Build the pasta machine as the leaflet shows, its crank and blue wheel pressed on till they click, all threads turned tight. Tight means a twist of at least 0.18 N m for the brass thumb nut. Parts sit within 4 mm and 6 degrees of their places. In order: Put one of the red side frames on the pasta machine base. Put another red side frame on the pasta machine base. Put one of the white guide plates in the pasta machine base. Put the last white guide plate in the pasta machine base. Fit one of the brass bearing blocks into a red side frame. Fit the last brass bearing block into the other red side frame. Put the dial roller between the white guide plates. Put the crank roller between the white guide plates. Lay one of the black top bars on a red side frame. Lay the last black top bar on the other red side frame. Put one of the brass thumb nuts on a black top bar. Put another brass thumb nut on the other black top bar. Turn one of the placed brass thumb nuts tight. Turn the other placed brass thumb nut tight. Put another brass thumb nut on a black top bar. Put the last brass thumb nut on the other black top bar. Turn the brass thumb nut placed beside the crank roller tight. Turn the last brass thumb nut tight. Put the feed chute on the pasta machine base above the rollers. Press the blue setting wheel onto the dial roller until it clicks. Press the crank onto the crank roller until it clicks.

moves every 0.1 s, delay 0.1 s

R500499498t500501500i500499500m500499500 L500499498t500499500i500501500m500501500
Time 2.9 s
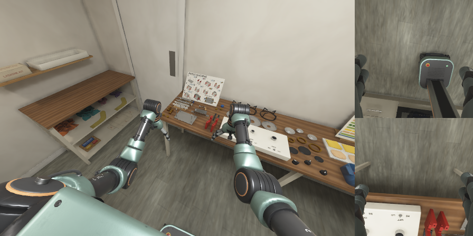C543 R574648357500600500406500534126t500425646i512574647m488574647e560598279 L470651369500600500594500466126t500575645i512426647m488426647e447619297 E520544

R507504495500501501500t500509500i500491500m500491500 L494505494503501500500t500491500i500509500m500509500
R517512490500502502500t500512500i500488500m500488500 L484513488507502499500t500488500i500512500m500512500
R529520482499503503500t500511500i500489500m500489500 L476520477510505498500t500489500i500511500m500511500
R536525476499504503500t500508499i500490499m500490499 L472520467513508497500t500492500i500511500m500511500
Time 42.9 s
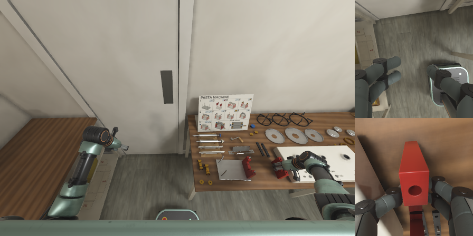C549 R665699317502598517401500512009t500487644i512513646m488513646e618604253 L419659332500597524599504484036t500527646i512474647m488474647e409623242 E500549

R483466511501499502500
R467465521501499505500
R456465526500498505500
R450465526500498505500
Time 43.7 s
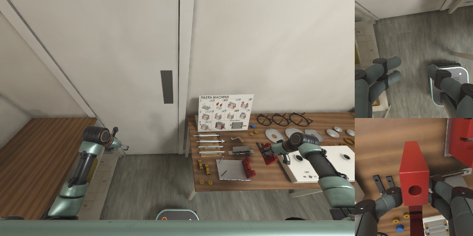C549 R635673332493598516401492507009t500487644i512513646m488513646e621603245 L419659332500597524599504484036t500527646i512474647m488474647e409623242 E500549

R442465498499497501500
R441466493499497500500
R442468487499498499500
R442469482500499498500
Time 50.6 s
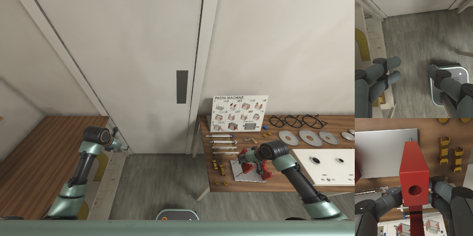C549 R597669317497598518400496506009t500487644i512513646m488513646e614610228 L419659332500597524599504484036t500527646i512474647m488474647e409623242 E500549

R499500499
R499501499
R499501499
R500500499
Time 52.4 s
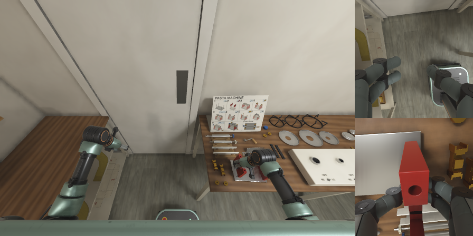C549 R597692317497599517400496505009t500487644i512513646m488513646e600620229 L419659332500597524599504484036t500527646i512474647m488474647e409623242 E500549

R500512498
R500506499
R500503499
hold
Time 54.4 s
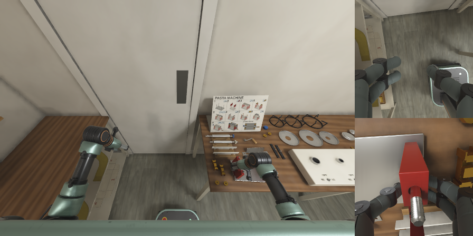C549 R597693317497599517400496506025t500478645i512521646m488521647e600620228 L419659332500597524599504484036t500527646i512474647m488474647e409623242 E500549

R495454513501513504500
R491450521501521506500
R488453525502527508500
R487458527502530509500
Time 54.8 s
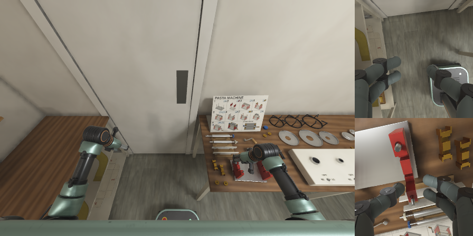C549 R595675324495598520404490527025t500478645i512521646m488521647e605617234 L419659332500597524599504484036t500527646i512474647m488474647e409623242 E500549

R488463525501532509500
R489469523500532509500
R490473522500531509500
R490478522500531509500
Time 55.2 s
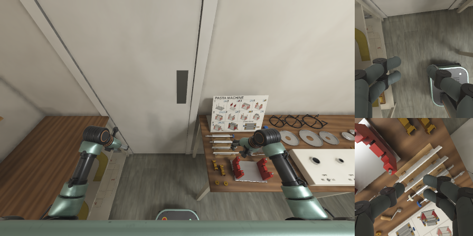C549 R590660334493597524428478566025t500478645i512521646m488521647e603618244 L419659332500597524599504484036t500527646i512474647m488474647e409623242 E500549

R491484522499531508500
R492492522499532508500
R492501521498531508500
R490518520496530507500
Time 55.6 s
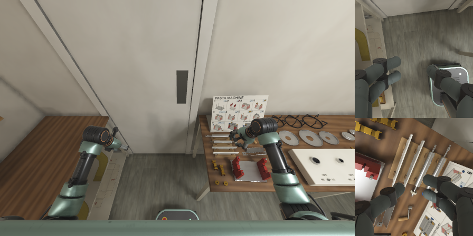C549 R586655344492596526468473591025t500478645i512521646m488521647e595621253 L419659332500597524599504484036t500527646i512474647m488474647e409623242 E500549

R488534517494528505500
R487547508493520501500
R488551499494510498500
R490548492494504497500
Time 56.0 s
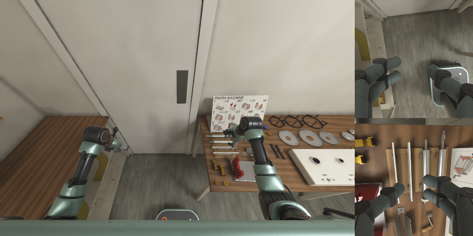C549 R582671349495598519501481598025t500478645i512521646m488521647e581624259 L419659332500597524599504484036t500527646i512474647m488474647e410623242 E500549

R492539489495500497500
R494526490497499498500
R496517493498498498500
R498512495
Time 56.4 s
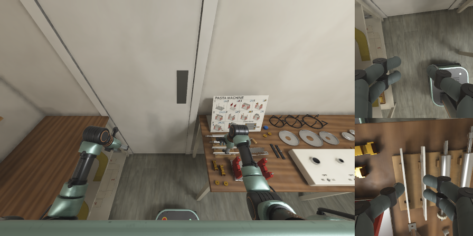C549 R578686346499599513502487599025t500478645i512521646m488521647e575626259 L419659332500597524599504484036t500527646i512474647m488474647e410623242 E500549

R498510495498499499500
R499506496
hold
hold
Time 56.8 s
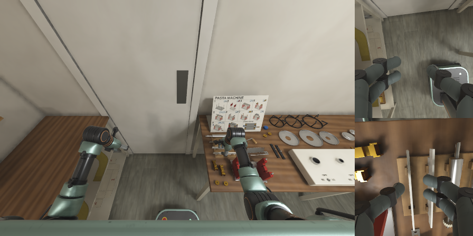C549 R578689345500599511500489599025t500478645i512521646m488521647e574626259 L419659332500597524599504484036t500527646i512474647m488474647e410623242 E500549

hold
hold
R501510497t500504500i500497500m500495500
R501521496t500505500i500496500
R501524496t500505500i500496500m500495500
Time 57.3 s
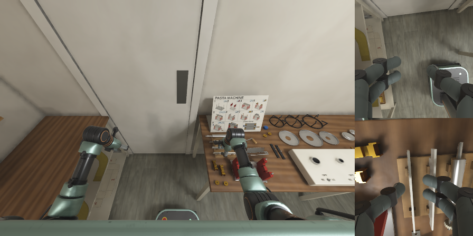C549 R578694344500599510500490599020t500481645i512519646m488518647e574626259 L419659332500597524599504484036t500527646i512474647m488474647e410623242 E500549

R501518499i500496500m500496500
R500510499t500504499m500496499
Rt500514495i500490497m500489496
Rt500503499i500498499m500497499
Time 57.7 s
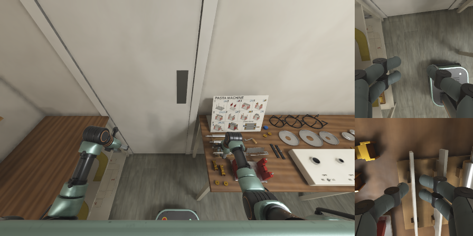C549 R578699344500599511500489599008t500488644i512514646m488512646e573626259 L419659332500597524599504484036t500527646i512474647m488474647e409623242 E500549

Rt500497501i500500501m500502501
Rt500493503m500505502
hold
hold
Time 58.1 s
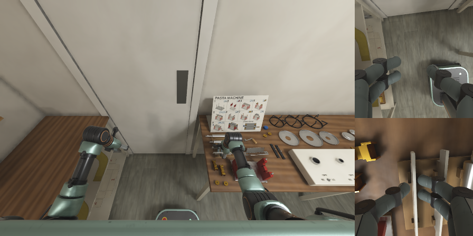C549 R578699344500599511500489599013t500484646i512514647m488514647e573626259 L419659332500597524599504484036t500527646i512474647m488474647e409623242 E500549

hold
Rt500506500i500495500m500495500
hold
Rt500506500i500494500m500494500
Rt500506500i500494500m500494500
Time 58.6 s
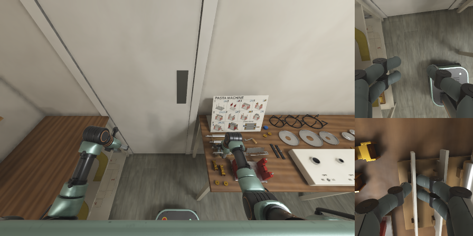C549 R578699344500599511500489599002t500490646i512509647m488510647e573626259 L419659332500597524599504484036t500527646i512474647m488474647e410623242 E500549

Rt500503500i500494500m500494500
Rt500505497i500496498m500497498
Rt500516491i500488494m500488494
Rt500527483i500480489m500481489
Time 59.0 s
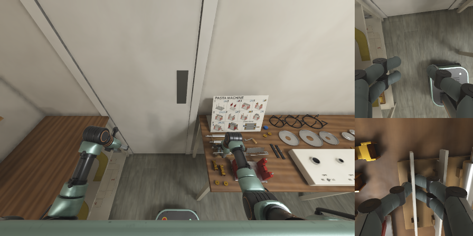C549 R578699344500599511500489599000t500491646i512508647m488508647e573626259 L419659332500597524599504484036t500527646i512474647m488474647e410623242 E500549

Rt500530480i500477487m500477487
Rt500529481i500477487
R500494499
R501483499
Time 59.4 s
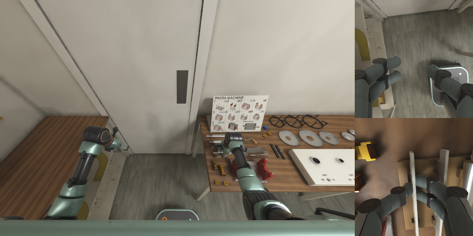C549 R578697344500599511500489599000t500493645i512507646m488507646e573626259 L419659332500597524599504484036t500527646i512474647m488474647e409623242 E500549

R505471499
R516460498501502500500
R528455494502504500500
R539457486503506499500
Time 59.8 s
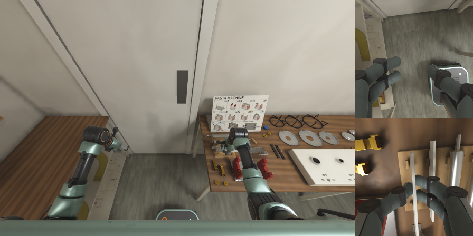C549 R584683343500599512503488599000t500493645i512507646m488507646e581625256 L419659332500597524599504484036t500527646i512474647m488474647e410623242 E500549

R545460479503506499500
R547462473502504499500
R542466466501502499500
R535473458499500500500
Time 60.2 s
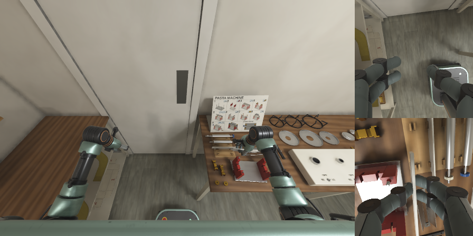C549 R602668333503599516509484598000t500493645i512507646m488507646e604617244 L419659332500597524599504484036t500527646i512474647m488474647e409623242 E500549

R525486454497499501500
R514509458497498501500
R504529468497498502500
R498535479498498502500
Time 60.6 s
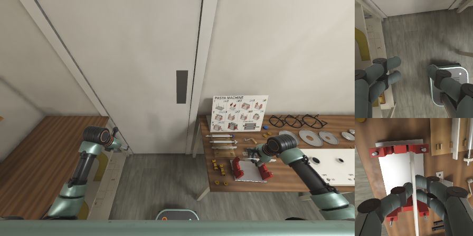C549 R609670316501599512507488599000t500493645i512507646m488507646e619605231 L419659332500597524599504484036t500527646i512474647m488474647e409623243 E500549

R496530488
R496522492499499500500
R497514494
R499506497
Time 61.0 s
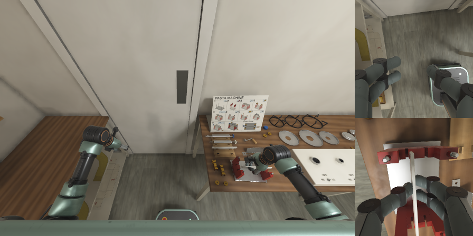C549 R608680312500599510505490599000t500493645i512507646m488507646e614610228 L419659332500597524599504484036t500527646i512474647m488474647e410623242 E500549

hold
hold
hold
hold
R499499498501500498500
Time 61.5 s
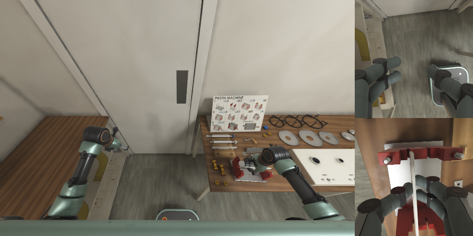C549 R608681312500599510505490599000t500493645i512507646m488507646e614610228 L419659332500597524599504484036t500527646i512474647m488474647e409623242 E500549

R499500497501501496500
R499500497500501496500
R499501498500501497500
R499502499t500528483i500476487m500477487
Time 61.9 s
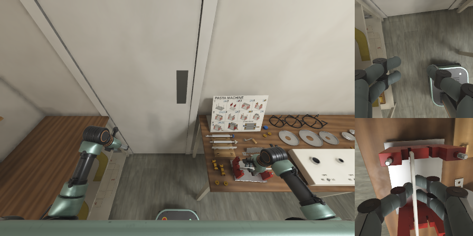C549 R608682312505599511506489599000t500493645i512507646m488507646e612612227 L419659332500597524599504484036t500527646i512474647m488474647e409623242 E500549

R499504499
R500503499
R499502499
hold
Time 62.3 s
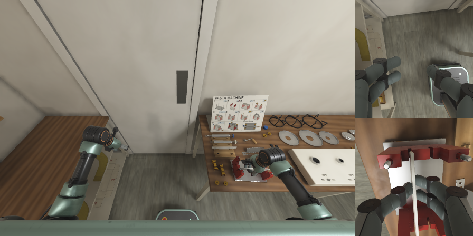C549 R607683312505599511506489599000t500493645i512507646m488507646e610613227 L419659332500597524599504484036t500527646i512474647m488474647e409623242 E500549

R498500499
R498501499
R499502499500500501500
R501502499500500502500
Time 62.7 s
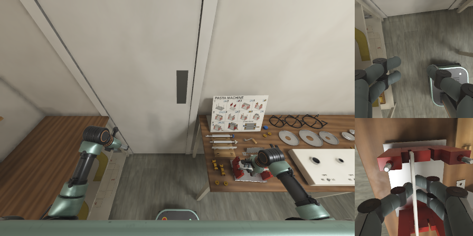C549 R607684312505599511506489599000t500493645i512507646m488507646e610614227 L419659332500597524599504484036t500527646i512474647m488474647e409623242 E500549

R502501499500500503500
R501501499
R501501499
R500500499
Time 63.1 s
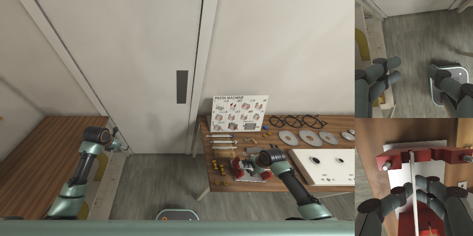C549 R607685312502599511506489599000t500493645i512507646m488507646e611613227 L419659332500597524599504484036t500527646i512474647m488474647e409623242 E500549

hold
hold
R500499499500500501500
R500500499
R500501499501500501500
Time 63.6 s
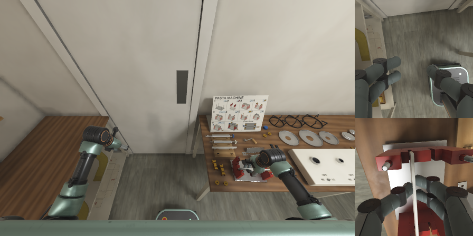C549 R607685312501599511507489599000t500493645i512507646m488507646e611613227 L419659332500597524599504484036t500527646i512474647m488474647e409623242 E500549

R499502499
R500503499
R500502499
hold
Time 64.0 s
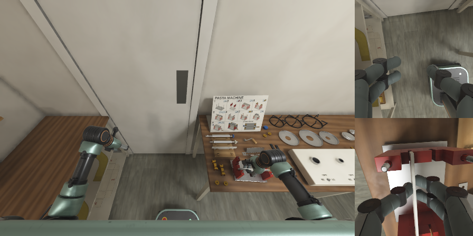C549 R607686312501599512507488599000t500493645i512507646m488507646e610613227 L419659332500597524599504484036t500527646i512474647m488474647e409623242 E500549

hold
R499501499500500498500
R500502499500500497500
R500502499500500497500
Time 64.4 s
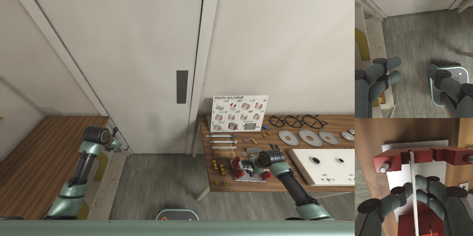C549 R607687312503599511506488599000t500493645i512507646m488507646e609614227 L419659332500597524599504484036t500527646i512474647m488474647e409623242 E500549

R500502499
R499501499
R499501499
R498500499
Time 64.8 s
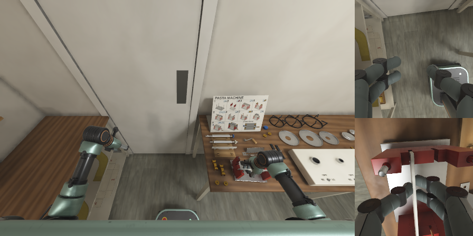C549 R607688312504599511506488599000t500493645i512507646m488507646e608615227 L419659332500597524599504484036t500527646i512474647m488474647e409623242 E500549

R498500499
R498500499
R500501499500500501500
R501501499500500502500
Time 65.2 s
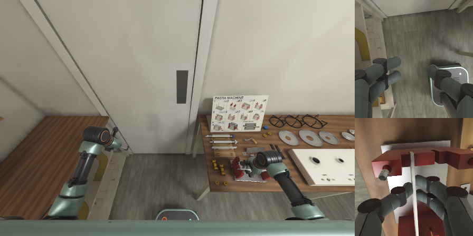C549 R607689312504599511506488599000t500493645i512507646m488507646e607615227 L419659332500597524599504484036t500527646i512474647m488474647e409623242 E500549

R502500499500500503500
R501500499
hold
hold
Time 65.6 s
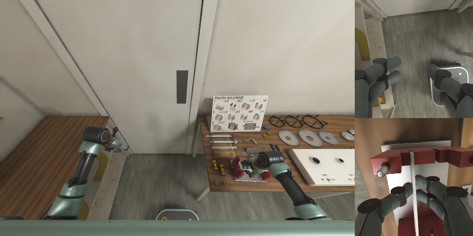C549 R607689312501599511507489599000t500493645i512507646m488507646e609614227 L419659332500597524599504484036t500527646i512474647m488474647e409623242 E500549

Rt500527484i500476486
hold
R500501499
R500503499
R499503499
R499502499
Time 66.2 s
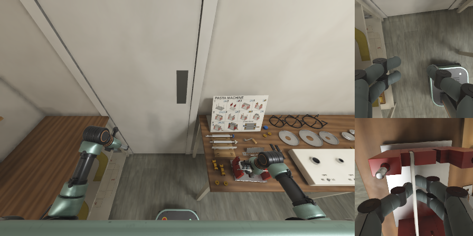C549 R607690312501599511507489599000t500492645i512507646m488507646e608615227 L419659332500597524599504484036t500527646i512474647m488474647e409623242 E500549

R500501499
hold
R500500499
hold
Rt500521488i500481490m500482491
Rt500508496i500493497m500494497
Rt500499500i500501500m500501500
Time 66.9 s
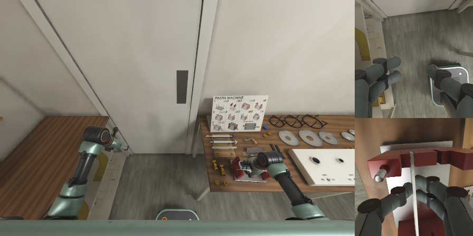C549 R607691312501599511507489599000t500491645i512508647m488508646e608615228 L419659332500597524599504484036t500527646i512474647m488474647e410623242 E500549

Rt500498500i500502500m500502500
Rt500497500i500503500m500503500
Rt500497500i500503500m500503500
Rt500497500
Ri500502500
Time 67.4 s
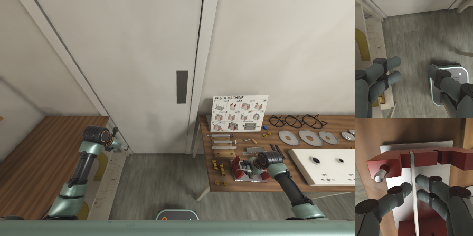C549 R607691312501599511507489599007t500487645i512511647m488512646e607615227 L419659332500597524599504484036t500527646i512474647m488474647e409623242 E500549

Ri500502500m500501500
Rt500499500m500501500
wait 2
R500489499t500498500i500502500m500502500
R501477500
R503464505501501500500i500501500
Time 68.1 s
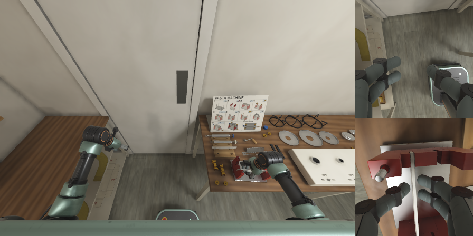C549 R607688312501599511507489599011t500485645i512514647m488513646e610613227 L419659332500597524599504484036t500527646i512474647m488474647e409623242 E500549

R506459512502502500500
R506465529504504499500
R503479544505505498500
R493496552503504498500
